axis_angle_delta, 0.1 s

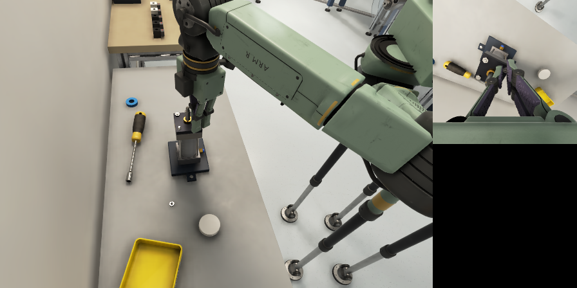R 625 118 167, 0 0 -100, -71 71 0, 7. Base. Camera 575 513 584, 1 -63 -78, -99 -11 8

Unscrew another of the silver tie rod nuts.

position: 0.0 0.1 0.0; rotation: -0.01 0.01 1.00 29.5; gripper: 0.4
base: 0.0 0.0 0.0
